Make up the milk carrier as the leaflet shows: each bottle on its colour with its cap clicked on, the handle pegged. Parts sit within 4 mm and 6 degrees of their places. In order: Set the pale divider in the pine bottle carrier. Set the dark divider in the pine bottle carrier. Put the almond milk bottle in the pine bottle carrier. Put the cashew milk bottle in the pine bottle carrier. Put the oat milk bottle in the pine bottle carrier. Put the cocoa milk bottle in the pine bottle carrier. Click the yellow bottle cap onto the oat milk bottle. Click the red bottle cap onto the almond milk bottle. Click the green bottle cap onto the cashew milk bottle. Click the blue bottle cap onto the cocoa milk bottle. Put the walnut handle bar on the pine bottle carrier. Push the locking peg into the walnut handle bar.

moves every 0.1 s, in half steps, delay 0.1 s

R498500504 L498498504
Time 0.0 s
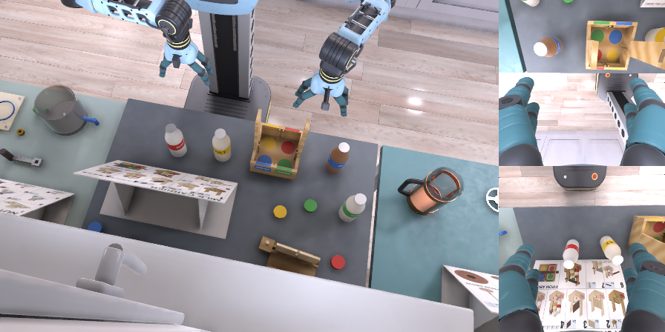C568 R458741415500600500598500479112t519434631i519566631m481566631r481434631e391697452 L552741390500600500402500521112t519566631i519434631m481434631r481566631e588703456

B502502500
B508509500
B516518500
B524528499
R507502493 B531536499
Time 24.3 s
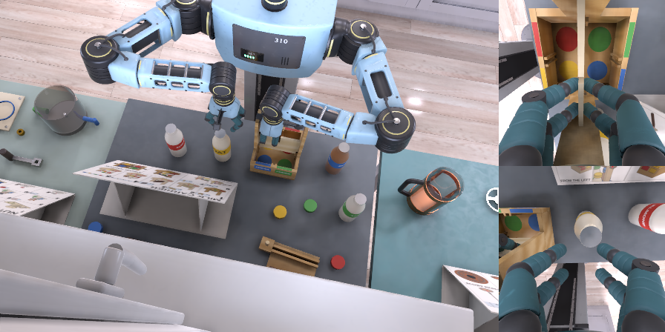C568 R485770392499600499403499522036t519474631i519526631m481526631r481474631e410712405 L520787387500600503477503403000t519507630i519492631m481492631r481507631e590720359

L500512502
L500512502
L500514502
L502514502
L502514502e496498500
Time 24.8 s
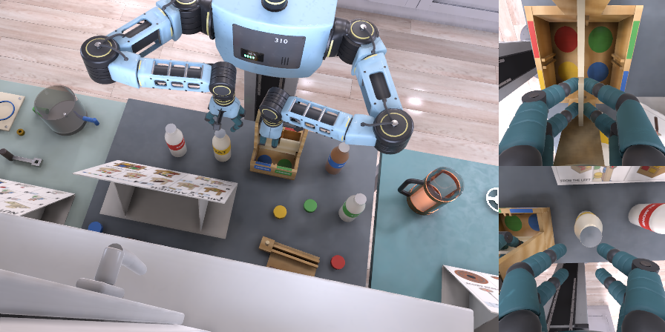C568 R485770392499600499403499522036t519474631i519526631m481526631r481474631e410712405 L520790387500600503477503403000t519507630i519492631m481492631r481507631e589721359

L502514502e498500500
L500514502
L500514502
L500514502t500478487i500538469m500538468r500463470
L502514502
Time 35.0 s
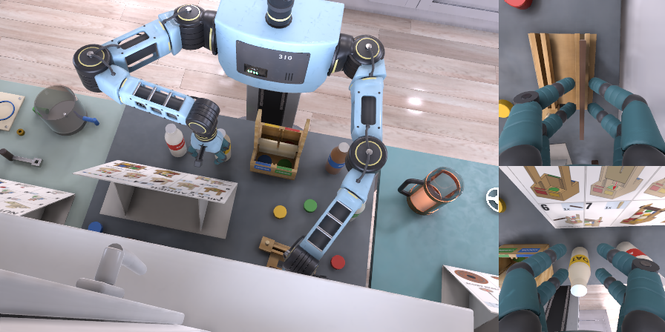C568 R474770365499600499403499522036t519474631i519526631m481526631r481474631e406714400 L532798282500600500465500406011t519513631i519486631m481487631r481514631e574730345

Lt500495500i500504500m500504500r500495500
Lt500495500i500505500m500504500
Lt500495500m500504500r500495500
Lt500500499i500502500m500499500r500495500
Lt500494497i500508497m500508497r500493497
Lt500484491i500524487m500524487r500478487
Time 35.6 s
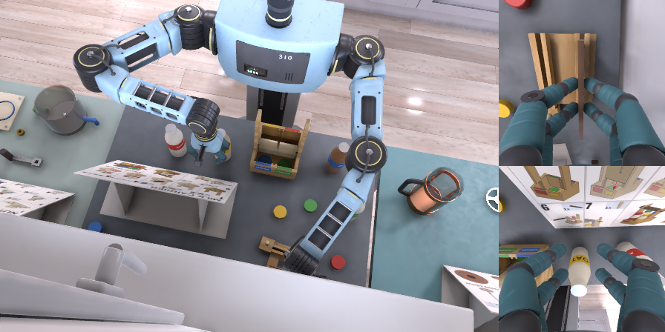C568 R474770365499600499403499522036t519474631i519526631m481526631r481474631e406714400 L532798282500600500465500406004t519509631i519489632m481489631r481509632e574730345

Lt500475485i500536474m500537474r500466475
Lt500473483i500539470m500539470r500464471
hold
Lt500475484
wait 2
R485498504 L502480502
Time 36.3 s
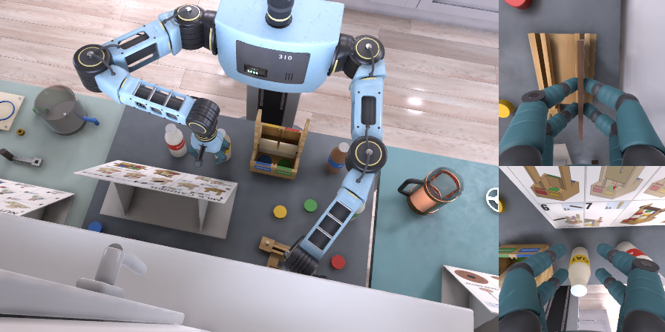C568 R474770365499600499403499522036t519474631i519526631m481526631r481474631e406714400 L532798282500600500465500406000t519506630i519491631m481491631r481507630e574730345

R469498508 L503462506
R446498514 L509446527
R432500516 L518442554
R427500518 L526444584
R436500517 L530446602
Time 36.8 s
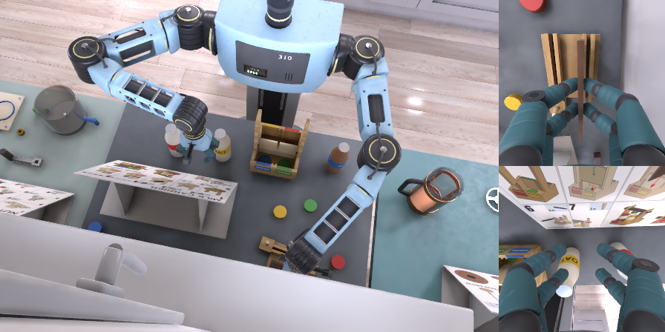C568 R464770367500600499403500522036t519474631i519526631m481526631r481474631e402715407 L534790287500600499465499406000t519506630i519491631m481491631r481507630e581726345

R450498512 L519440611
R465500508 L505432613
R479500504 L492430616e554466518
L486434619e542464517
L486440617
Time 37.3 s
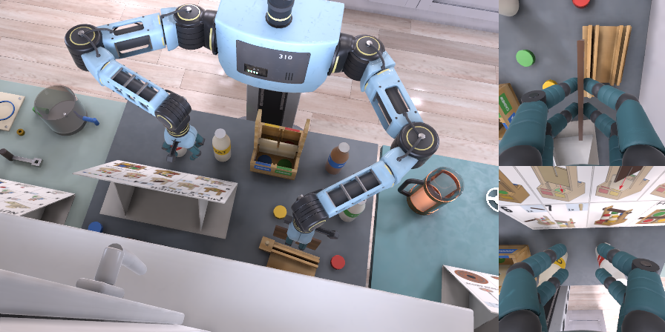C568 R455770368500600500403500522036t519474631i519526631m481526631r481474631e397716418 L535776312500600498465498406000t519506630i519491631m481491631r481507630e603718349

L487446611
L489452597
R502498502 L490460581
L493470560
L495480542
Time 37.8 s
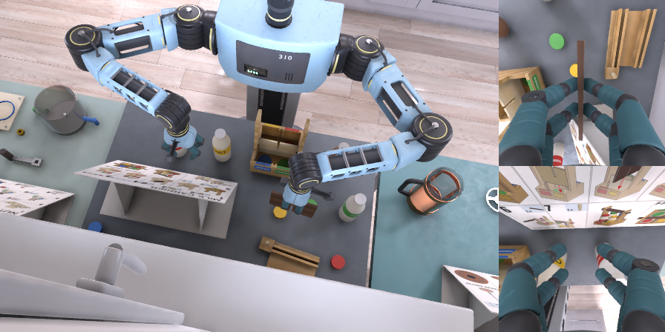C568 R455770368499600500403499522036t519474631i519526631m481526631r481474631e397717418 L533766331500600499465499406000t519506630i519491631m481491631r481507630e607713352

L497488524
hold
L501498506
hold
hold
hold
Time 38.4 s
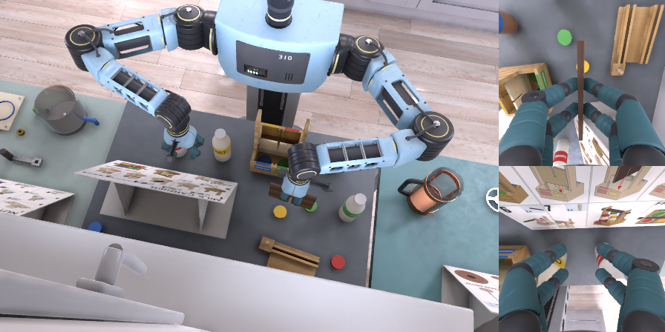C568 R455770368499600500403499522036t519474631i519526631m481526631r481474631e397717418 L532765334500600500465500406000t519506630i519491631m481491631r481507630e607713352

Lt500476485i500538469 B496502500
B486509500
B472518500
B462524500
B460524500
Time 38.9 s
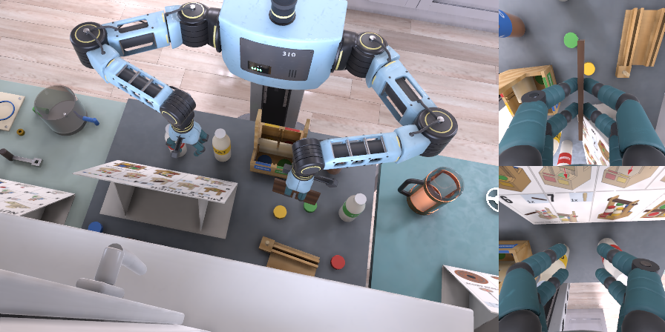C568 R463770376500600500403500522036t519474631i519526631m481526631r481474631e405717426 L540765342500600500465500406000t519507630i519491630m481491631r481507630e615713360

B468520500
L495500495500500500500 B482511500
hold
hold
hold
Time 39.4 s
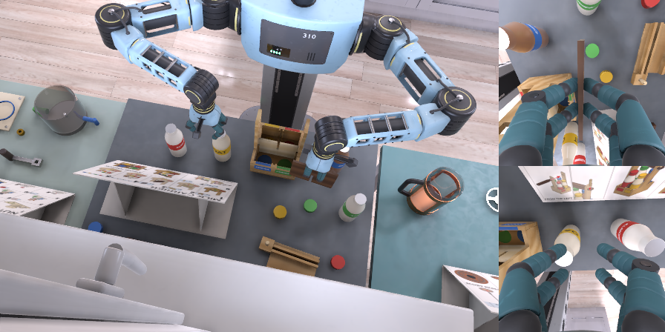C568 R471770384499600499403499522036t519474631i519526631m481526631r481474631e412717433 L548765350500600500465500406000t519507630i519491630m481491631r481507630e622713367

hold
hold
hold
hold
hold
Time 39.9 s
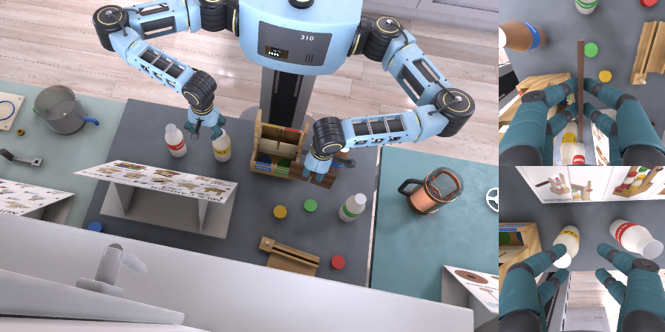C568 R471769384499600499403499522036t519474631i519526631m481526631r481474631e412717433 L548765350500600500465500406000t519507630i519491630m481491631r481507630e622713367

Lt500476486m500538469
hold
hold
R515498510 L502480502
R526500515 L500462502500502500500
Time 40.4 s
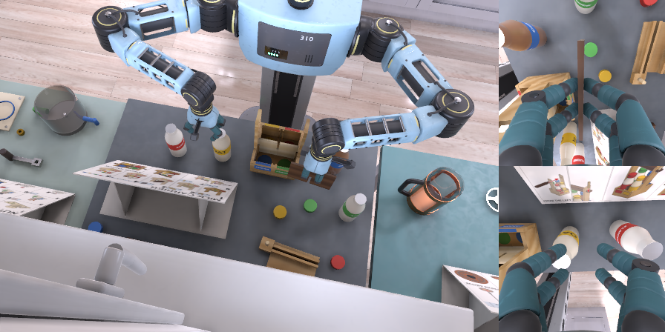C568 R471770384499600499403499522036t519474631i519526631m481526631r481474631e412717433 L547764349500600500465500406000t519507630i519491630m481492630r481507630e622713367

R545502525 L497438510500508500500
R559502533 L492426519500518500500
R562502536 L486434531500530500500
R559500533500502498500 L481454538500540500500
R545500525 L479476542502546500500
